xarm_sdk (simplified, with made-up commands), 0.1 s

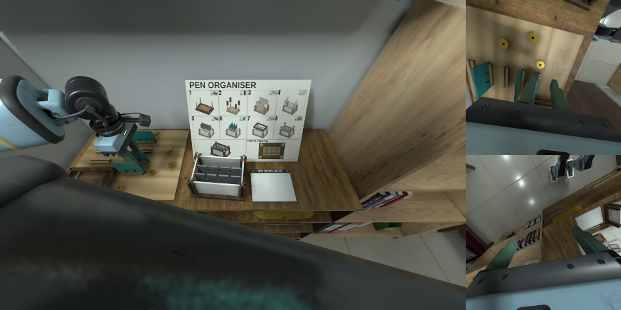R 289 -321 359, 0 0 -100, 0 100 0, 110. L 351 394 132, -1 0 -100, -97 -25 1, 28. Base. Head 15 53. Camera 142 19 541, 58 15 -80, 26 -97 0
right.set_servo_cartesian([289.4, -320.6, 359.4, 179.9, 0.0, 180.0])
right.set_gripper_position(850)
left.set_servo_cartesian([351.0, 394.0, 131.6, 179.4, -0.1, -75.7])
left.set_gripper_position(218)
base.move(0.0, 0.0, 0.0)
head.move(14.9, 53.3)

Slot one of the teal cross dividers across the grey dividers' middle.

right.set_servo_cartesian([289.7, -320.5, 359.3, 180.0, 0.0, 180.0])
left.set_servo_cartesian([345.8, 438.6, 130.0, 179.4, 0.0, -74.7])
base.move(0.0, 0.1, 0.0)
